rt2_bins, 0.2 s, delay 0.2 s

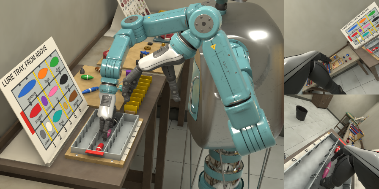R 438 50 23, -2 -10 -99, 21 97 -11, 43, tips 15 6 124, 15 84 125, 6 44 69. L 309 475 389, 0 0 -100, -100 0 0, 96, tips 15 12 123, 21 -106 124, 4 -106 125. Base. Camera 352 1483 900, -2 -89 -45, -100 -1 5

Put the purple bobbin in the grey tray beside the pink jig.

0 127 126 128 127 129 127 143 128 128 128 128 128 128 128 128 128 128 128 128 128 128 128 0 128 128 128 128 128 128 128 128 128 128 128 128
